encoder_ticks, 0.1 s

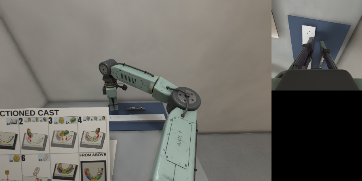R joints 24 103 -81 92 103 -99 -38, 715 210 86, 0 0 -100, 96 30 0, 18. Torso joints 617. Base. Camera 244 12 518, 83 12 -54, 14 -99 0
2322,3215,1129,3091,3221,927,1621,18,617,0,0,2048

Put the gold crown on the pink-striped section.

2351,3214,1130,3084,3218,925,1695,18,617,0,0,2048
